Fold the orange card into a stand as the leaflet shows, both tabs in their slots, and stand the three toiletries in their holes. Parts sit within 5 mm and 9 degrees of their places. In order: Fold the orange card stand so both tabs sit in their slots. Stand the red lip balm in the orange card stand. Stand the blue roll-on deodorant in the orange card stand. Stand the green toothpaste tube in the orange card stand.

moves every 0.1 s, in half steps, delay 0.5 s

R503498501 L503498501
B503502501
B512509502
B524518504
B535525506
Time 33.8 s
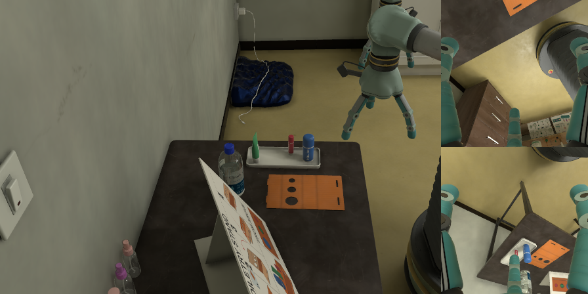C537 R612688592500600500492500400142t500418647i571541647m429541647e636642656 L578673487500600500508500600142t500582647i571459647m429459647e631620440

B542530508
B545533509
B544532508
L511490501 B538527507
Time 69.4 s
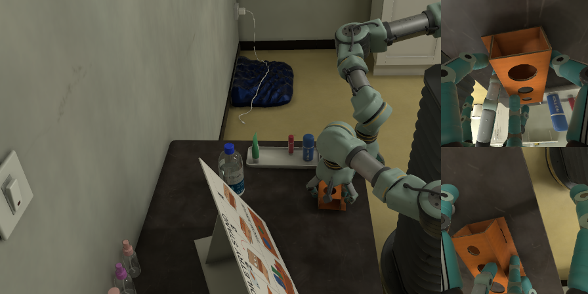C537 R579740523493598519551520416142t500418647i571541647m429541646e585668580 L561736503510594534402514488079t500552646i539478646m460477645e598684427

R511490501m500499500
R509494501m499500500
R506496500
hold
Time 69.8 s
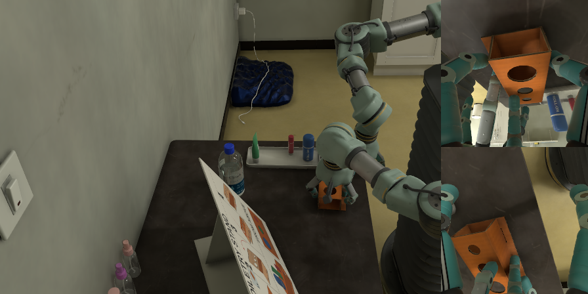C537 R579739523494598521551521417142t500418647i571541647m430541647e585667579 L561737503510593534402515488079t500551646i539478646m460477645e598684427

hold
hold
L504508505
L504510505
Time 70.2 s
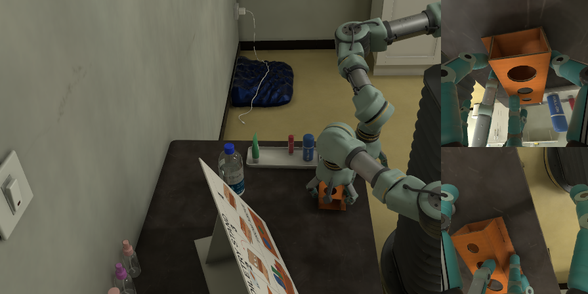C537 R580738523494597522551522417142t500418647i571541647m429541647e585666579 L561737503510593534402515488079t500551646i539478646m460477645e598684427

L504512505
L506516505t500498500
hold
L505516503m500501502
hold
L506516505
L506516505
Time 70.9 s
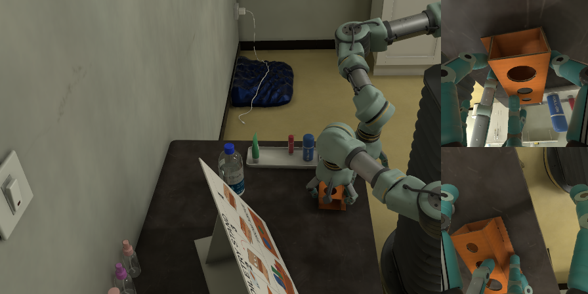C537 R581738522494597522551522417142t500418647i571541647m429541647e585666578 L561737503510593534402515488079t500551646i539478646m460476645e598684427

hold
hold
L506514505
L506510505
L506504505
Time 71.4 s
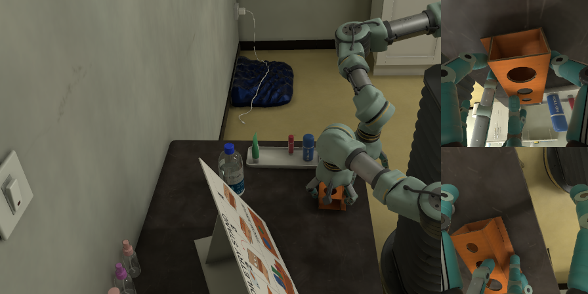C537 R581738523494597522551522417142t500418647i571541647m429541647e585666579 L561737503510593535402515488079t500551646i539478646m460476645e599684427

L506500505
L504496505
L503496503
L503496503
hold
Li499500500
hold
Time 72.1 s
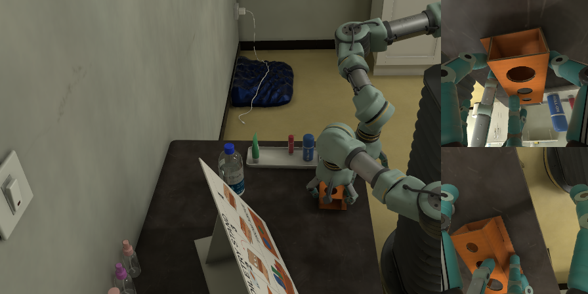C537 R580738523494597522551522417142t500418647i571541647m429541647e585666579 L561737503510593534402515488078t500550646i539478646m460476646e598684427

hold
L501496502
L501494502
L499492503t500499500i503499500m499500500
